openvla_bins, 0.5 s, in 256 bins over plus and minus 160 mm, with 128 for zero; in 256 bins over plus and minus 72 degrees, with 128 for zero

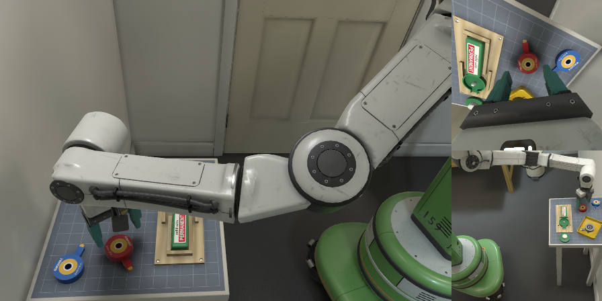R -209 150 702, -8 72 69, -80 37 -48, 66. Base. Camera 674, 8 -73 -68

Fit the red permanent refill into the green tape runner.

128 136 134 128 129 129 179 128 128 128
